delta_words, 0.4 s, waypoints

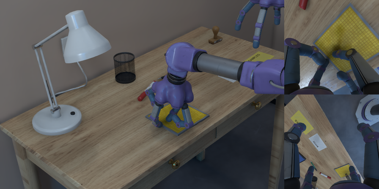R 411 706 1552, 0 100 0, -53 0 -85, 195, tips 0 -110 179, 109 0 179, 0 109 179, -109 0 179. L 35 898 1305, -19 96 18, 73 2 69, 22, tips 0 16 178, 34 0 132, 0 -25 179, -34 0 132. Camera 917, -2 52 85, 100 5 0

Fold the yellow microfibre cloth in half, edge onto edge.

R left 1 L down 5 near 2 tipaway 0 close 17t500488498i500500500m500505499r500500500
